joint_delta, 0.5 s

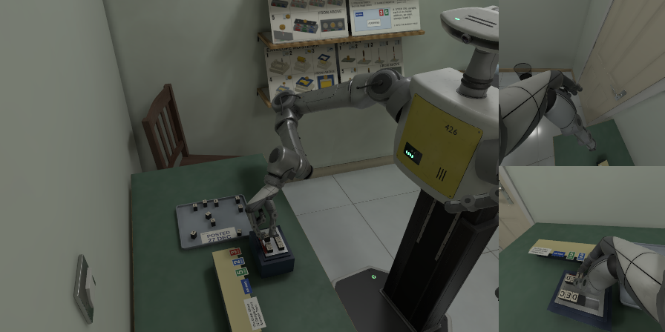R joints 34 58 -63 128 20 -53 110, 554 -115 120, 1 62 -79, 98 -16 -11, 4, tips 16 36 134, 17 64 136, 7 49 68, -12 47 60. L joints 16 126 15 113 -83 76 -45, 501 378 583, 68 -32 -66, -19 -94 27, 104, tips 9 10 133, 25 -112 135, 6 -113 135, -11 -113 131. Torso joints 763. Base. Camera 888 542 939, -31 -73 -61, -92 39 0

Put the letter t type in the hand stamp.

R510496493485536507491496t501514495i502486495m500499500r500499500 B500500500
